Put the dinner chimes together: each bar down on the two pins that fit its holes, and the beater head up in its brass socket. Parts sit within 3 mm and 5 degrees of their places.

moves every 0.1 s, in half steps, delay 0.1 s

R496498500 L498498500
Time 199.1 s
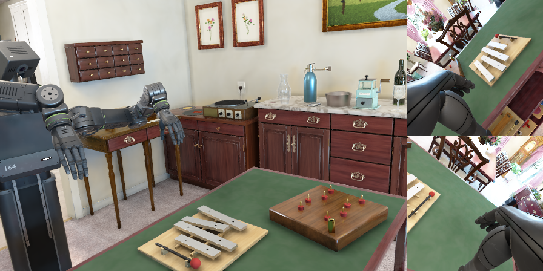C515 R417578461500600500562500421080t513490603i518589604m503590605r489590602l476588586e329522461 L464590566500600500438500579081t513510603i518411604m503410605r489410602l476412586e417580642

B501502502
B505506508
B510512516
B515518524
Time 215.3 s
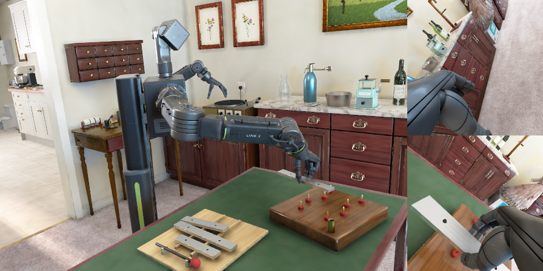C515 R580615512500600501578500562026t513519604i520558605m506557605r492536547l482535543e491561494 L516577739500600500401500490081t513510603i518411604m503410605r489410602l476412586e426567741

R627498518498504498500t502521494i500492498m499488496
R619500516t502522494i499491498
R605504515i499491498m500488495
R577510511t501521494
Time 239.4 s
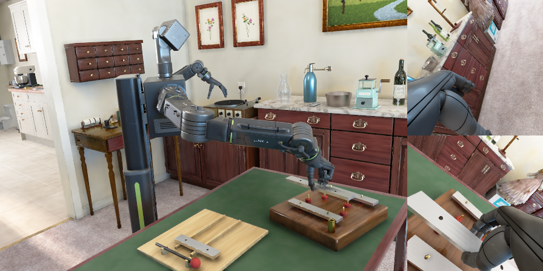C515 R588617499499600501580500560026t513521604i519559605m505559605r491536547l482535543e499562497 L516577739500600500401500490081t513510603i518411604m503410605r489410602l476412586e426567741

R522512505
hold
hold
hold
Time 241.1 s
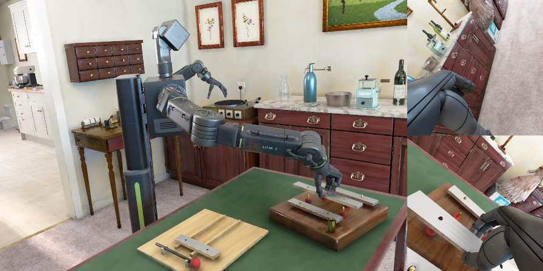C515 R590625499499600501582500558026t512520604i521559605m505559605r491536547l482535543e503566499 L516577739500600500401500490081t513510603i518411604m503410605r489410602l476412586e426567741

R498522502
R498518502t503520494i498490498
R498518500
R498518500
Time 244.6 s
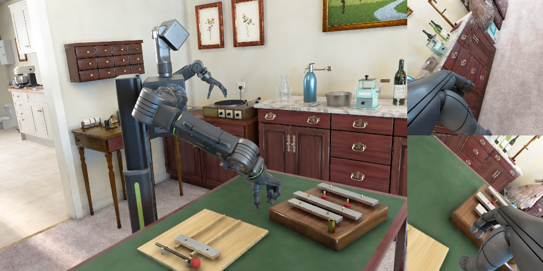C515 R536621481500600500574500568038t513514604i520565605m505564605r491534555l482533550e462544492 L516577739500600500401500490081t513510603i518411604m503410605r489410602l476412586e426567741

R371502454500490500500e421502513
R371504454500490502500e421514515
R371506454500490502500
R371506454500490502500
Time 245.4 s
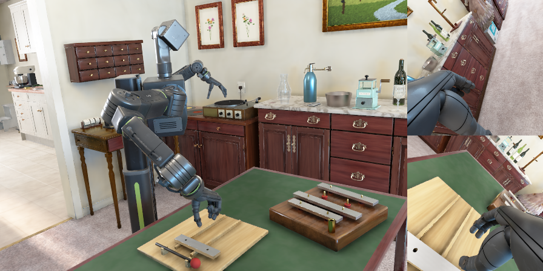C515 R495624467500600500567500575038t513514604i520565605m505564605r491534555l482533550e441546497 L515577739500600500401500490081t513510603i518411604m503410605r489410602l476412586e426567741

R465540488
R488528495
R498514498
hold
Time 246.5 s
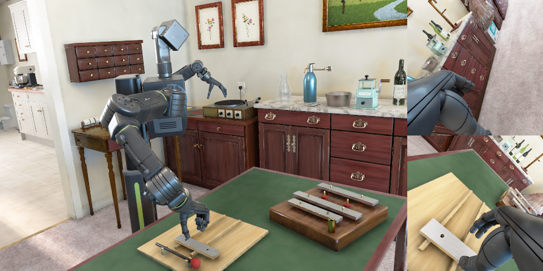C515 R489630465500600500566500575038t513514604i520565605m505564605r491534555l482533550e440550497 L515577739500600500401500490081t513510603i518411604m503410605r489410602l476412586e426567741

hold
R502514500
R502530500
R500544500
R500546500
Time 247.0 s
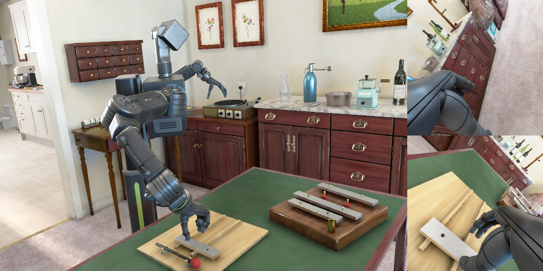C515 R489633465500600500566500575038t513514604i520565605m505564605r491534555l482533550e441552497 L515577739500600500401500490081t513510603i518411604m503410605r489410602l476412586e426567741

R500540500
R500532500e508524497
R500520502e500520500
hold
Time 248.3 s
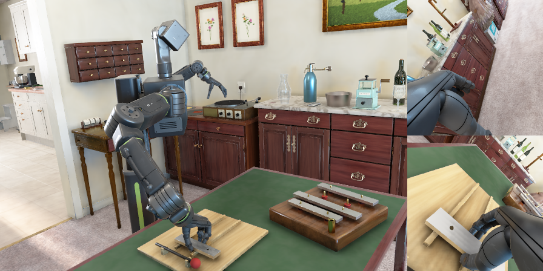C515 R490640465501600500566499575029t513518604i520560605m505561605r491534555l482533550e442557496 L515577740500600500401500490081t513510603i518411604m503410605r489410602l476412586e426567741

Rt501517496i499492498m500493498r500500497l501500498
Rt502522493i499489497m500491497
R500494498t502520494
R500478500t502521494i498487497m499489497r500500498l501500498
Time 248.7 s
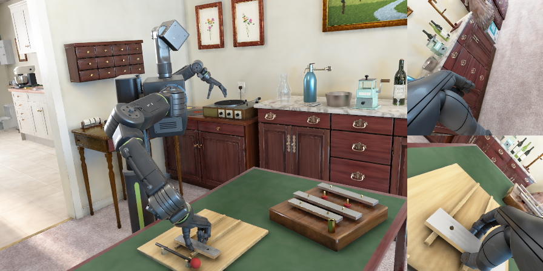C515 R489640465500600500566500575026t513521604i520559605m506560604r491534553l482533548e442557496 L515577739500600500401500490081t513510603i518411604m503410605r489410602l476412586e426567741

R500452500t502520494i498487497r500500498
R500422502r500500498l500500498
R513402507500502500500i499488497m500491497r500500498l500500498
R535396516500504500500
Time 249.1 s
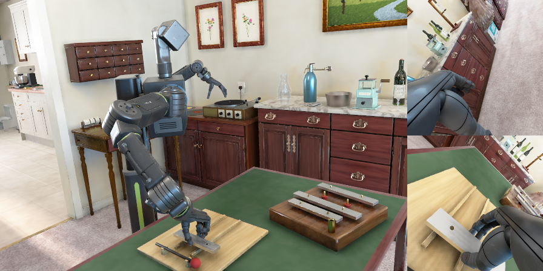C515 R489632465500600500566500575026t513520604i520558605m505559605r492534551l482533546e439551498 L515577739500600500401500490081t513510603i518411604m503410605r489410602l476412586e426567741

R568412528500504500500t502519494i499489497r500501498l500501498
R595438538500506500500m500492498
R613464545500506500500t502518495i499490497r500501498e537478488
R621482546502508498500l500501499
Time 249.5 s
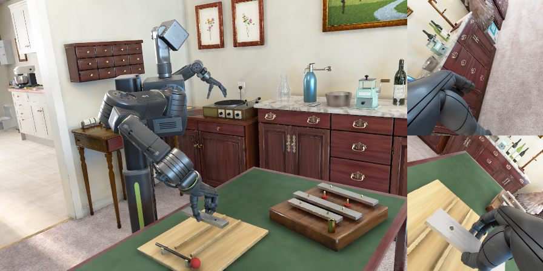C515 R499618468500600500568501573026t513520604i520558605m505559605r492534549l482534544e439546498 L515577739500600500401500490081t513510603i518411604m503410605r489410602l476412586e426567741

R621492548502508498500r500501499
R622496550502508498500
R622496550500506498500
R624498550500506498500
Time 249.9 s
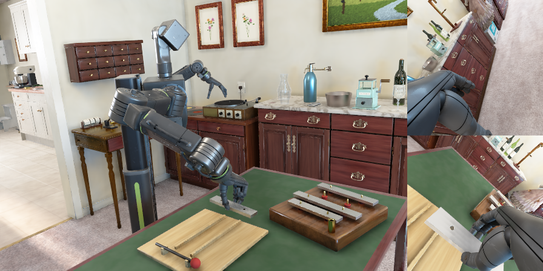C515 R522616477500600500572500570026t513520604i520558605m505559605r492535547l482534543e451545494 L516577739500600500401500490081t513510603i518411604m503410605r489410602l476412586e426567741

R624498550500508498500
R624498550500508498500
R624496550500508498500
R623496548500508498500
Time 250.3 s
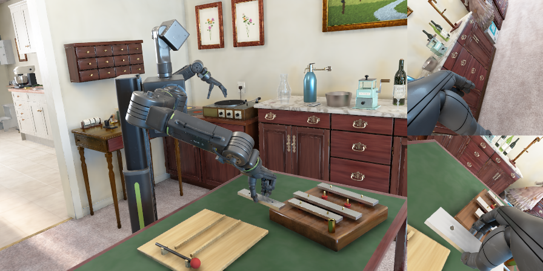C515 R543616485500600500574500567026t513520604i520558605m505559605r492535547l482535543e465549491 L516577739500600500401500490081t513510603i518411604m503410605r489410602l476412586e426567741

R623498548500508498500
R621498548500508498500
R622496550
R622496550498508498500
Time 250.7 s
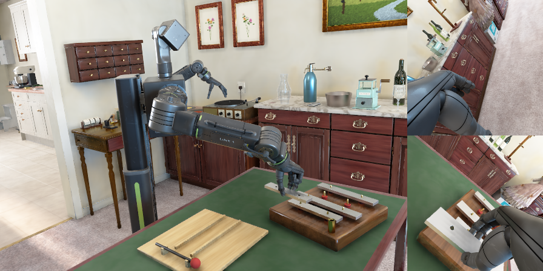C515 R565616494500600501577500564026t513520604i520558605m505559605r492535547l482535543e481555492 L516577739500600500401500490081t513510603i518411604m503410605r489410602l476412586e426567741

R623496548498508498500
R623498548498508498500
R617500546500506498500
R609502543
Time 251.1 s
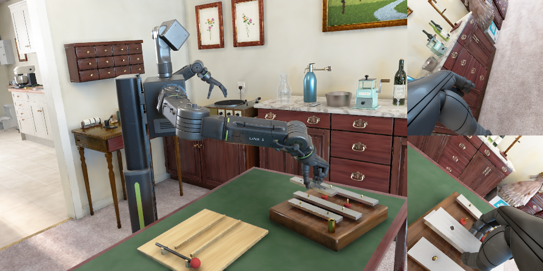C515 R586616502500600500580500560026t513520604i520558605m505559605r492535547l482535543e499561497 L516577739500600500401500490081t513510603i518411604m503410605r489410602l476412586e426567741

R587508536
R560514524498502498500
R533514514
hold
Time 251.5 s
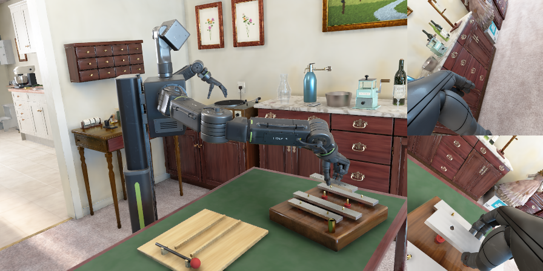C515 R601618507500600501580499559026t513520604i520558605m505559605r492535547l482535543e511565504 L516577740500600500401500490081t513510603i518411604m503410605r489410602l476412586e426567741

hold
hold
hold
hold
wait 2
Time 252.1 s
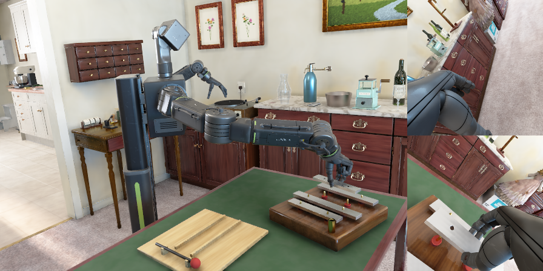C515 R602619508501600500581499559026t513520604i520558605m505559605r492535547l482535543e512565504 L516577740500600500401500490081t513510603i518411604m503410605r489410602l476412586e426567741

hold
R496498498t503518495r500501499l500501500
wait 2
R498496500
hold
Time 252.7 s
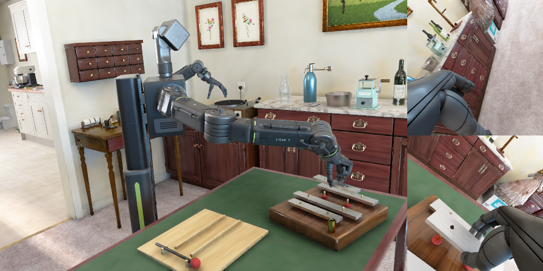C515 R602619508501600500581499559026t514520604i520558605m505559605r492536547l481535543e512565504 L516577739500600500401500490081t513510603i518411604m503410605r489410602l476412586e426567741

R498504500500500498500
R498518502498500496500
R498532502498500494500
R498542502498498494500
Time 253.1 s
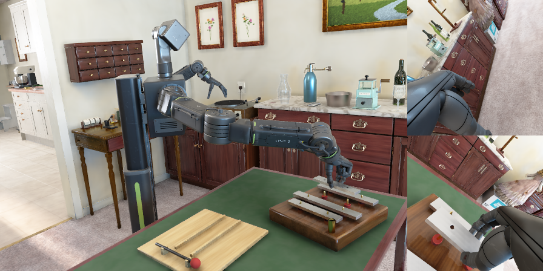C515 R602621508502600499581498559026t514520604i520558605m505559605r492536547l481535543e511566504 L516577740500600500401500490081t513510603i518411604m503410605r489410602l476412586e426567741

R498540500498498494500
R498534500
R498524500
R498520500e506500504
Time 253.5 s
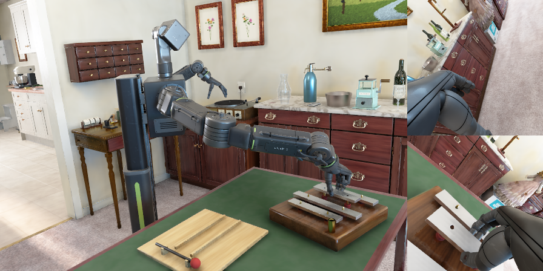C515 R602628508505600498580497560026t514520604i520558605m505559605r492536547l481535543e511569504 L516577739500600500401500490081t513510603i518411604m503410605r489410602l476412586e426567741

R498518500e506502504
R498518500
R498514500
hold
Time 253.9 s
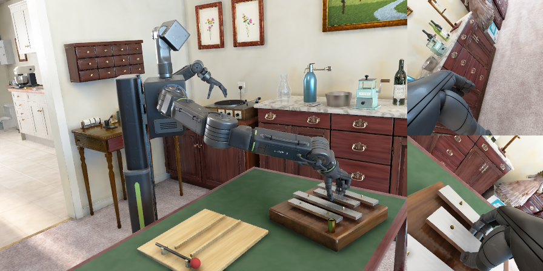C515 R602631508505600498580497560026t514520604i520558605m505559605r492536547l481535543e512570505 L516577740500600500401500490081t513510603i518411604m503410605r489410602l476412586e426567741

hold
hold
R498500500t500509498i499495499m500496499
Rt501500500i500499500m500499500
Rt500499500i500501500m500501500
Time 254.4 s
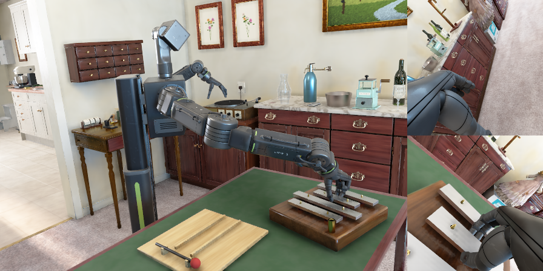C515 R602632508505600498580497560027t514519604i520559605m506559605r492536547l481535543e512570505 L516577740500600500401500490081t513510603i518411604m503410605r489410602l476412586e426567741

Rt500499500i500502500m500502500
Rt500499500i500502500m500502500
Rt500498500i500503500m500503500
Rt500496500i500504500m500504500r500499503l501498502
Rt499497500i500503500l500499502
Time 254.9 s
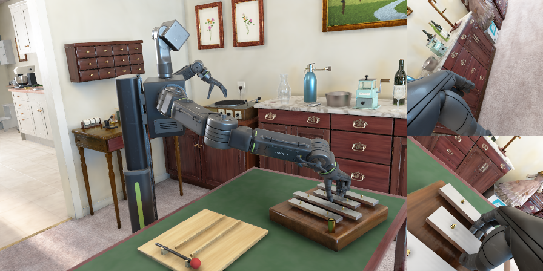C515 R602632508505600498580497560034t514516604i520563605m506563605r492536547l482535543e512570505 L516577740500600500401500490081t513510603i518411604m503410605r489410602l476412586e426567741

Rr500498506l500498505
Rr500500504l500500503
R498488500r500500503l500500502
R498472500r500500502l500500501
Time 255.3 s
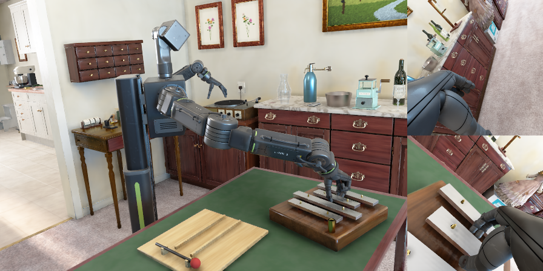C515 R602631508505600498580497560038t513514604i520564605m506565606r492535553l482534547e512570505 L516577740500600500401500490081t513510603i518411604m503410605r489410602l476412586e426567741

R488452495500504500500r500499503l501499503
R469436484500512500500
R450438471498522502500l500500501
R437454464498534504500
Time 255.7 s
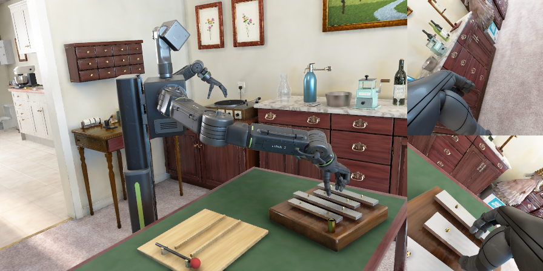C515 R598622505505600497584498555038t513514604i520564605m506565606r492534556l482533550e506565500 L516577740500600500401500490081t513510603i518411604m503410605r489410602l476412586e426567741

R433476462496542506500
R437490464496546506500
R442496468496546506500
R444500468496546506500l501500501
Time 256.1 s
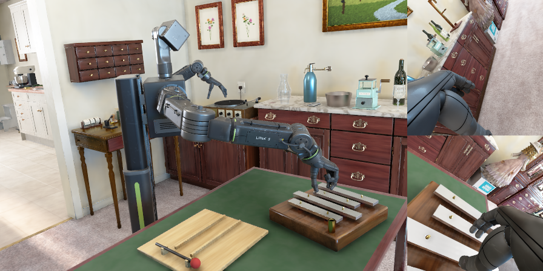C515 R588619500501600495594501535038t513514604i520564605m506565606r492534556l482533550e496561496 L516577739500600500401500490081t513510603i518411604m503410605r489410602l476412586e426567741

R444500470496546506500
R444500468496546506500
R444500468496548506500
R444500468496548506500
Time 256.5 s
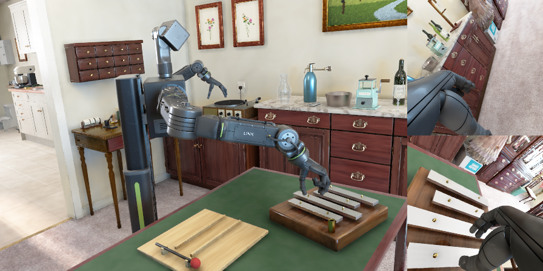C515 R579620494495600493600505508038t513514604i520564605m506565606r492534556l483533550e487557493 L516577739500600500401500490081t513510603i518411604m503410605r489410602l476412586e426567741

R444500468496548506500
R444500468496546506500
R444500468496546506500
R444500468494546506500
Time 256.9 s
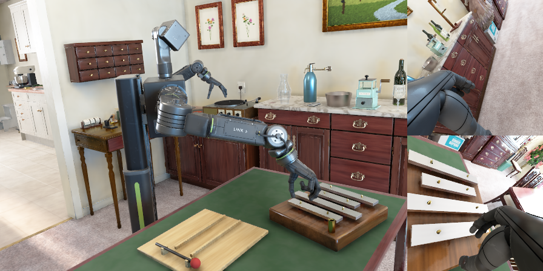C515 R568620488489599493597509477038t513514604i520564605m506565606r492534556l483533550e478554491 L516577739500600500401500490081t513510603i518411604m503410605r489410602l476412586e426567741

R444500468494546506500
R444500468494548506500
R444500468496548506500
R446500468496548506500
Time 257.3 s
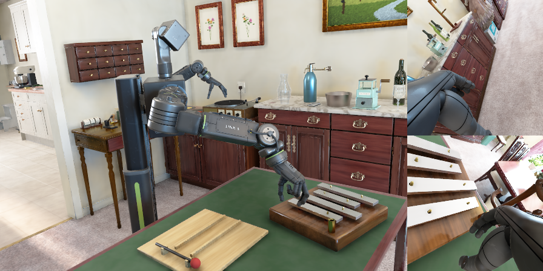C515 R558620482484598494586511450038t513514604i520564605m506565606r492534556l483533550e473551491 L516577739500600500401500490081t513510603i518411604m503410605r489410602l476412586e426567741

R444500468496546506500
R444500468494546506500e482498499
R444500466494546506500
R444500466494546506500
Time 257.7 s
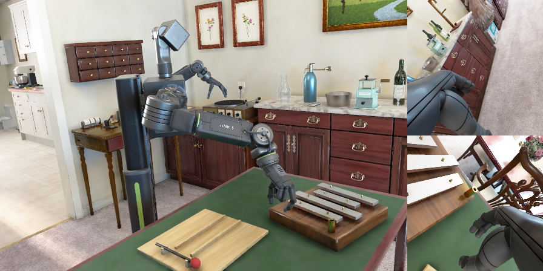C515 R548620477479598497568512428038t513514604i520564605m506565606r492534556l483533550e469550491 L516577740500600500401500490081t513510603i518411604m503410605r489410602l476412586e426567741

R444500468496546506500
R444500468496546506500
R446500468496548506500
R446502466494548506500
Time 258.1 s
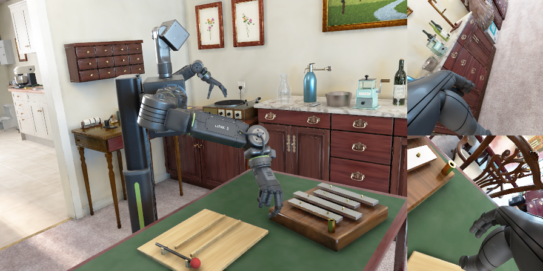C515 R539620471475597501546513412038t513514604i520564605m506565606r492534556l483533550e467549491 L516577739500600500401500490081t513510603i518411604m503410605r489410602l476412586e426567741

R444502466494548506500e500482502
R444500466494546506500e500478502
R444500466496546506500e506470504
R444500468496546506500e506470504
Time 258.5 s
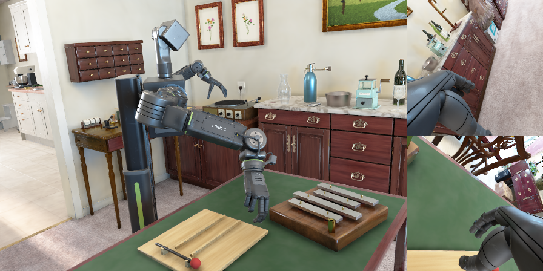C515 R529621466473596506519511402038t513514604i520564605m506565606r492534556l483533550e466546492 L516577739500600500401500490081t513510603i518411604m503410605r489410602l476412586e426567741

R444500468496546506500e508472503
R444500468494546506500e510474503
R444500466494546506500e512476503
R444500466494546506500e516474505
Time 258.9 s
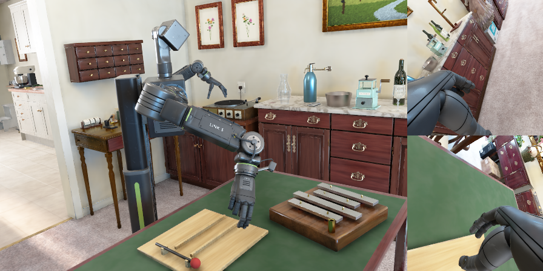C515 R519621460472595511491509401038t513514604i520564605m506565606r492534556l483533550e468541492 L516577739500600500401500490081t513510603i518411604m503410605r489410602l476412586e426567741

R444500466496546506500e518474505
R444500466496546506500e522478505
R444500466496548506500e524476506
R444500466494548506500e526480506
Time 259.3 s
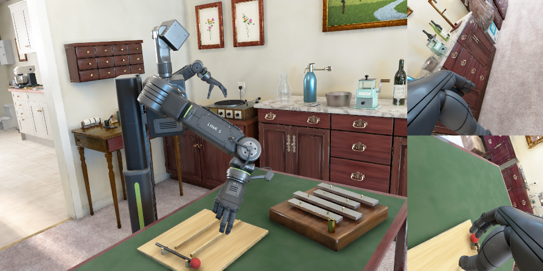C515 R511621455472595516467506406038t513514604i520564605m506565606r492534556l483533550e470538493 L516577739500600500401500490081t513510603i518411604m503410605r489410602l476412586e426567741

R440500466494546506500e526482506
R435502464494546506500e526488504
R429508459496542506500e526496502
R423518455496534506500e526500502
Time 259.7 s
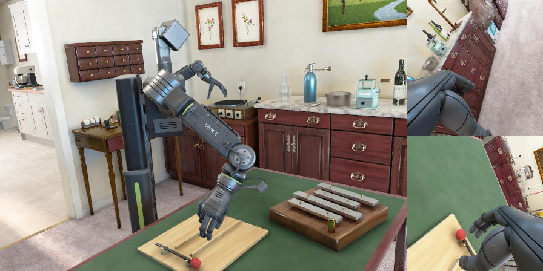C515 R499622448474594522439502421038t513514604i520564605m506565606r492534556l483533550e476534494 L516577739500600500401500490081t513510603i518411604m503410605r489410602l476412586e426567741

R433522460498524504500e522504503
R456516475498512502500
hold
hold
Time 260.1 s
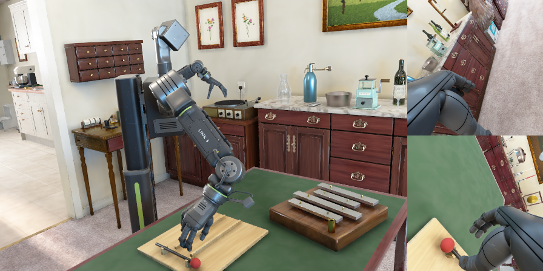C515 R490625443475594524431500428038t513514604i520564605m506565606r492534556l483533550e478535494 L516577739500600500401500490081t513510603i518411604m503410605r489410602l476412586e426567741

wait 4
R500500502
hold
hold
hold
R498514500
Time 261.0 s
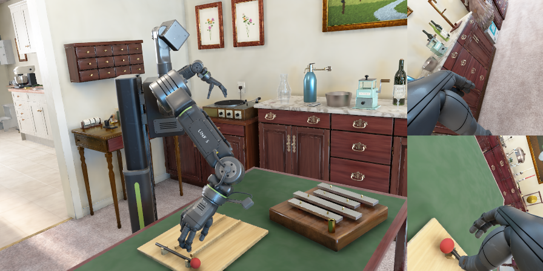C515 R490625443475594524431500427038t513514604i520564605m506565606r492534556l483533550e479535494 L516577739500600500401500490081t513510603i518411604m503410605r489410602l476412586e426567741

R496526498
R496526498
hold
hold
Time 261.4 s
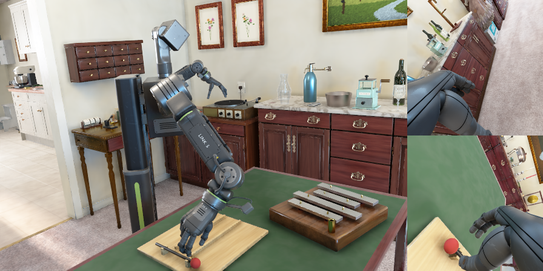C515 R490629443475594524431500427038t513514604i520564605m506565606r492534556l483533550e479538493 L516577739500600500401500490081t513510603i518411604m503410605r489410602l476412586e426567741

hold
hold
R498514500t500503500i500499500m500498500
R500530500t500511498i499494499m500494498r500500498l500500499
R500544500t500503500i500498500m500498500r500500499
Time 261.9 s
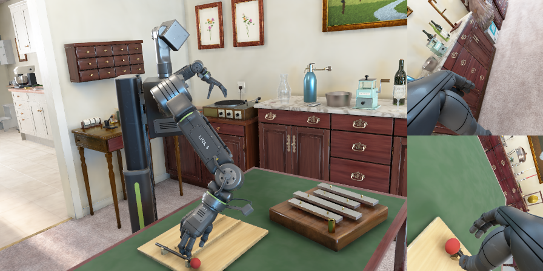C515 R490630443475594524431500427035t513516604i520564605m506564605r492534556l483533550e479538493 L516577739500600500401500490081t513510603i518411604m503410605r489410602l476412586e426567741

R500546500t500510498i500494499m500494499r500500499l500500499
R500542502t500496501i500501501m500501501r500500501l500500501
R500534502i500502500l500500501
R500520502
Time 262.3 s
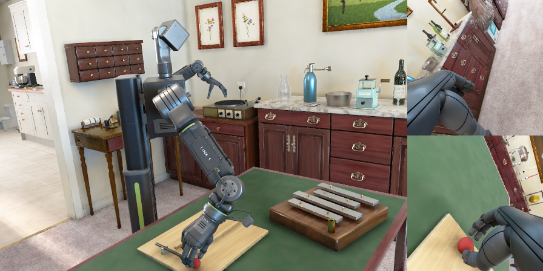C515 R490638443475594524431500427026t513521604i520560605m506560605r492534555l482533550e480544492 L516577739500600500401500490081t513510603i518411604m503410605r489410602l476412586e426567741

hold
hold
hold
Rt500504500i500498500m500497500
Rt500506500i500492500m500495500
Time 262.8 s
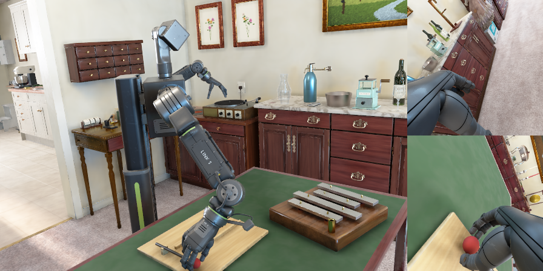C515 R490640443475594524431500427032t513517605i520562605m506562605r492534556l482533550e480547492 L516577739500600500401500490081t513510603i518411604m503410605r489410602l476412586e426567741

Ri500496500m500494500
Rt500505500i500496500m500494500
Rt500501499i499500500m500499499
Rt500506498i500498499m500498498r500500498l500500499
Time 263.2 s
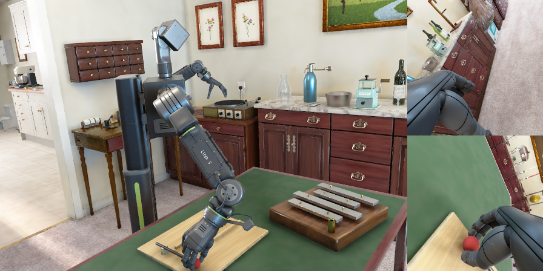C515 R490640443475594524431500427022t513522605i520557605m506556606r492534556l482533550e480547492 L516577739500600500401500490081t513510603i518411604m503410605r489410602l476412586e426567741

Rt500507498m499497498l500500498
Ri500497500r500500497
R498496500t500503500i500499501m500498500l500500498
R498482500i500499500r500500498l500500498
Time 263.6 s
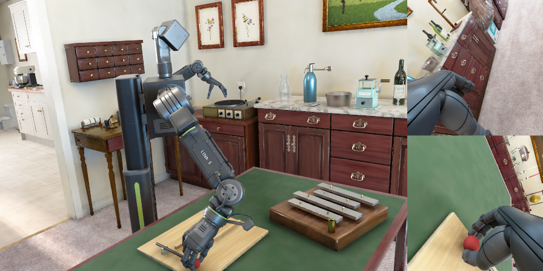C515 R490640443475594524431500427021t513523604i520556605m505557605r492534553l482533548e480547492 L516577739500600500401500490081t513510603i518411604m503410605r489410602l476412586e426567741

R500462500r500501498
R506430504498498496500t500505499i499498499m500496499l500501498
R516408507497496490500
R531396510493492478500
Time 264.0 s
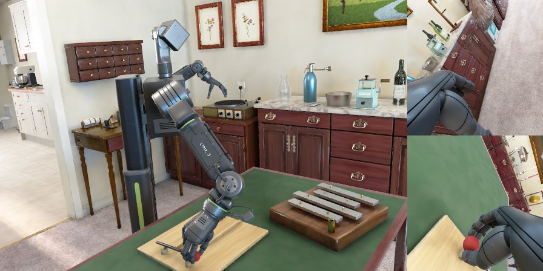C515 R491630443477595522432501427021t513523604i520556605m505556605r492535551l482534546e479538493 L516577739500600500401500490081t513510603i518411604m503410605r489410602l476412586e426567741

R543398515490488469500t500506499i500497500
R553408519488486463500r499500499
R561416520487484459500t500507499l500500499
R566424522487484459500r500501499
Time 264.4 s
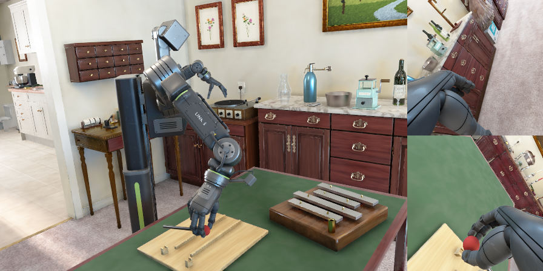C515 R501614446495599514439508421020t513523605i520556605m505556605r491535550l482534545e473522499 L516577740500600500401500490081t513510603i518411604m503410605r489410602l476412586e426567741

R570430521485484457500t501507498r500501499
R572434521485484457500
R572434521485482457500
R572434521485482457500
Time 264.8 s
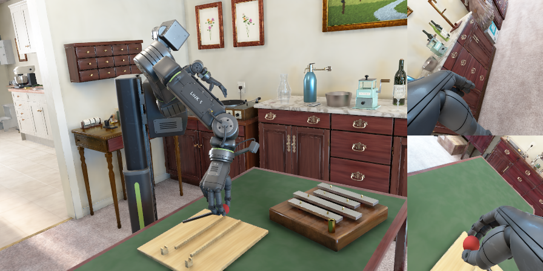C515 R512604448516599506448514415020t513523604i520556605m505556606r491536549l482534545e469515502 L516577739500600500401500490081t513510603i518411604m503410605r489410602l476412586e426567741

R572434521485482457500
R571436519487484457500
R571436519487484457500
R574438521487484459500
